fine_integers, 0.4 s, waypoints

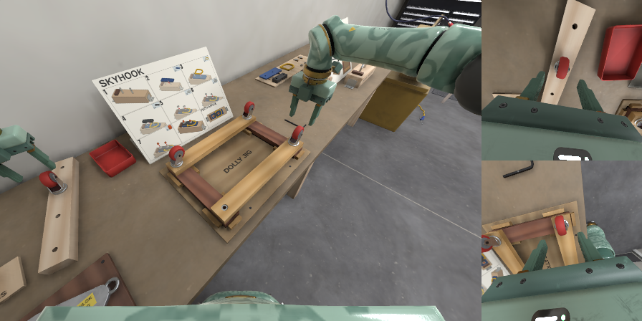R 605 -198 164, 0 0 -100, -69 -73 0, 59. L 422 566 119, 0 0 -100, 58 -82 0, 63. Base. Head 0 50. Camera 137 0 501, 64 0 -77, 0 -100 0
60507,-19834,16372,29194,-11602,17,5949,42216,56603,11941,29941,9496,16,6349,0,0,0,-10,8721

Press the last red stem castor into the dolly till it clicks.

60510,-19819,16361,29195,-11601,14,5949,42306,56602,9437,30066,9373,59,6349,0,1,1,-13,8714
